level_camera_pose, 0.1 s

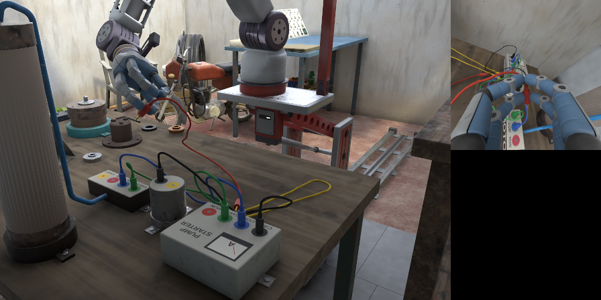R -148 189 731, 43 35 -83, -62 -56 -55, 0, tips 19 -9 143, 18 5 144, -18 13 146, -18 -10 146. Camera 395, 0 38 93, 100 1 0
R463547433543535417438444445000t500500500i500500500m500500500r500500500

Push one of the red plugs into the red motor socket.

R457549432536526410426450456001t500501500i500498499m500492497r500508497
